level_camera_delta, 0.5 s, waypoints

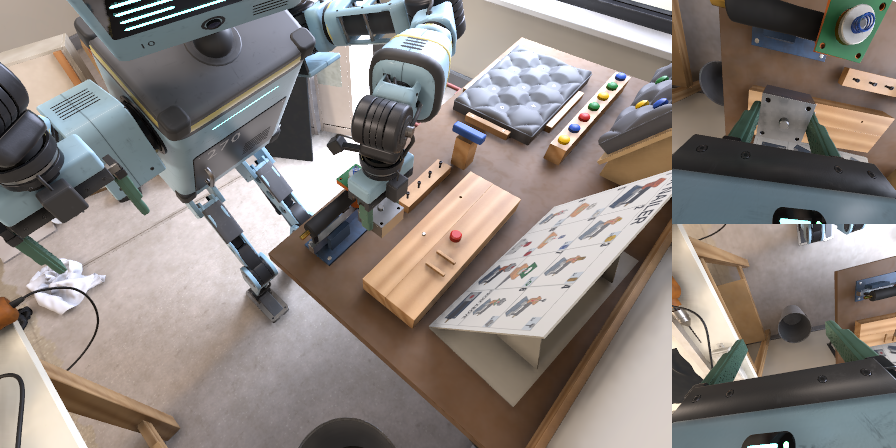R -342 405 289, 0 100 0, 70 0 72, 110. L 33 596 442, 0 100 0, 71 0 70, 60. Base. Camera 768, -7 82 57, 100 8 0

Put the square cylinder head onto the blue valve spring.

R500500500 L465450594501498501490 B500500500
